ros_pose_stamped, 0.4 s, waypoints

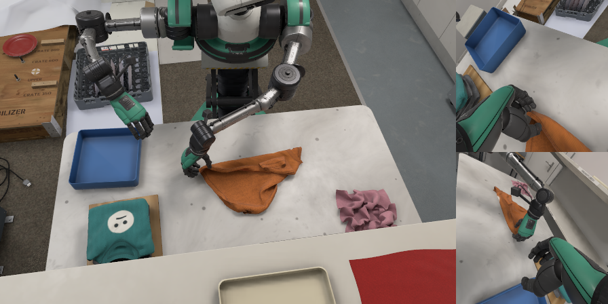R 484 -330 186, 0 0 -100, 65 76 0, 40, tips 15 20 124, 21 74 125, 4 74 125, -13 75 121, -28 77 109. L 553 -138 39, 8 41 -91, 16 89 42, 31, tips 15 -24 125, 21 -70 126, 4 -70 126, -12 -70 122, -27 -72 110. Base. Camera 1158 -92 1093, -53 4 -85, 4 100 2
right_pose: {position: {x: 0.4836, y: -0.3297, z: 0.1861}, orientation: {x: 0.348, y: 0.938, z: 0.001, w: 0.001}}
right_gripper: {position: 0.0397}
right_thumb: {thumb_x: 0.0151, thumb_y: 0.0196, thumb_z: 0.1242}
right_index: {index_x: 0.0212, index_y: 0.0744, index_z: 0.1254}
right_middle: {middle_x: 0.0039, middle_y: 0.0744, middle_z: 0.1253}
right_ring: {ring_x: -0.0128, ring_y: 0.0751, ring_z: 0.1214}
right_little: {little_x: -0.0276, little_y: 0.0766, little_z: 0.1093}
left_pose: {position: {x: 0.5530, y: -0.1380, z: 0.0388}, orientation: {x: 0.088, y: 0.973, z: 0.214, w: 0.020}}
left_gripper: {position: 0.0311}
left_thumb: {thumb_x: 0.0147, thumb_y: -0.0239, thumb_z: 0.1250}
left_index: {index_x: 0.0208, index_y: -0.0700, index_z: 0.1257}
left_middle: {middle_x: 0.0038, middle_y: -0.0702, middle_z: 0.1257}
left_ring: {ring_x: -0.0125, ring_y: -0.0704, ring_z: 0.1218}
left_little: {little_x: -0.0273, little_y: -0.0724, little_z: 0.1095}
base: {forward: 0.0000, left: 0.0000, turn_left: 0.000}

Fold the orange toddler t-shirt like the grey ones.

right_pose: {position: {x: 0.4836, y: -0.3295, z: 0.1862}, orientation: {x: 0.348, y: 0.938, z: 0.001, w: 0.001}}
right_thumb: {thumb_x: 0.0153, thumb_y: 0.0194, thumb_z: 0.1243}
right_little: {little_x: -0.0276, little_y: 0.0768, little_z: 0.1093}
left_pose: {position: {x: 0.5554, y: -0.1354, z: 0.0866}, orientation: {x: 0.038, y: 0.986, z: 0.163, w: 0.008}}
left_gripper: {position: 0.0403}
left_thumb: {thumb_x: 0.0147, thumb_y: -0.0192, thumb_z: 0.1249}
left_index: {index_x: 0.0208, index_y: -0.0745, index_z: 0.1257}
left_middle: {middle_x: 0.0038, middle_y: -0.0747, middle_z: 0.1257}
left_ring: {ring_x: -0.0125, ring_y: -0.0749, ring_z: 0.1218}
left_little: {little_x: -0.0272, little_y: -0.0768, little_z: 0.1095}
base: {forward: 0.0000, left: -0.0002, turn_left: 0.000}
